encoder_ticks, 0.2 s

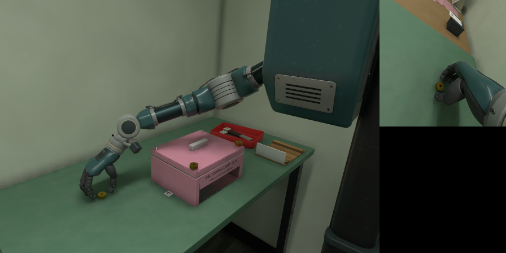R joints 55 -4 -84 50 72 -40 -25, 543 224 823, 1 -1 -100, 30 95 -1, 40, tips 15 20 125, 21 74 125, 4 75 125, -12 75 122, -28 77 109. Torso joints 807. Camera -114 592 1322, 60 -71 -36, -76 -65 3
2678,2006,1093,2617,2871,1598,1765,40,15,20,125,21,74,125,4,75,125,-12,75,122,-28,77,109,807

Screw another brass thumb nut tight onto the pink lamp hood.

2671,2001,1095,2603,2875,1606,1752,40,15,20,125,21,74,125,4,75,125,-12,75,122,-27,77,109,807
